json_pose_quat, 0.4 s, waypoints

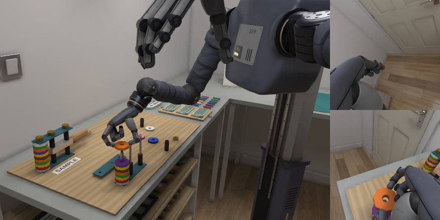R 502 -34 992, 0 47 -88, 100 0 0, 26, tips 17 19 107, 16 75 107, 6 45 63, -10 42 56, -22 42 51. L 480 414 1362, 0 0 -100, -100 0 0, 96, tips 15 12 123, 21 -106 124, 4 -106 125, -13 -107 122, -28 -104 102. Camera 623 767 1423, -29 -89 -35, -96 29 4
{"right": {"position": [0.502, -0.034, 0.992], "rotation": [0.172, -0.686, -0.686, -0.171], "gripper": 0.026, "thumb": [0.017, 0.019, 0.107], "index": [0.016, 0.075, 0.107], "middle": [0.006, 0.045, 0.063], "ring": [-0.010, 0.042, 0.056], "little": [-0.022, 0.042, 0.051]}, "left": {"position": [0.480, 0.414, 1.362], "rotation": [0.000, 0.707, -0.707, 0.000], "gripper": 0.096, "thumb": [0.015, 0.012, 0.123], "index": [0.021, -0.106, 0.124], "middle": [0.004, -0.106, 0.125], "ring": [-0.013, -0.107, 0.122], "little": [-0.028, -0.104, 0.102]}}

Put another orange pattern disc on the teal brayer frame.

{"right": {"position": [0.502, -0.033, 0.980], "gripper": 0.011, "thumb": [0.017, 0.027, 0.105], "index": [0.018, 0.067, 0.105], "ring": [-0.010, 0.043, 0.056], "little": [-0.021, 0.042, 0.051]}}
